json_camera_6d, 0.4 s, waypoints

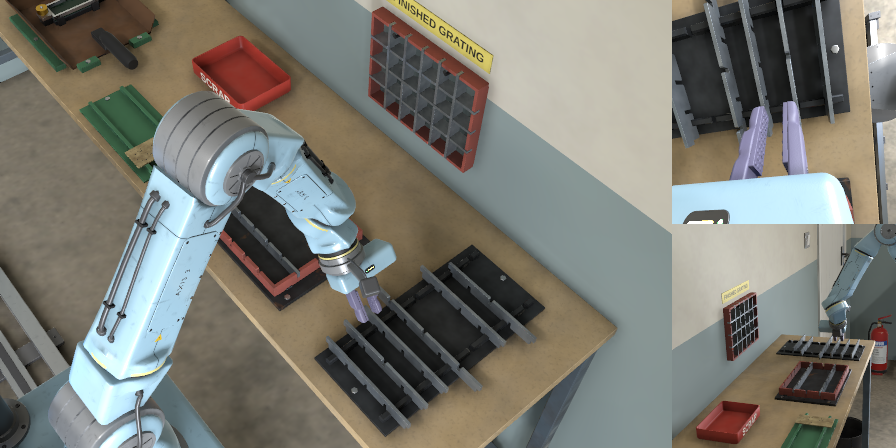R 43 135 1248, 34 85 40, -77 49 -40, 16. Base. Camera 1145, 0 -62 -78
{"arm": {"position": [0.043, 0.135, 1.248], "rotation": [0.540, 0.171, -0.824, -0.771, 0.494, -0.402], "gripper": 0.016}, "base": [0.000, 0.000, 0.000]}

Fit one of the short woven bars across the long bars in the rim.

{"arm": {"position": [0.067, 0.188, 1.227], "rotation": [0.540, 0.172, -0.824, -0.771, 0.494, -0.402], "gripper": 0.016}, "base": [0.000, 0.000, 0.000]}
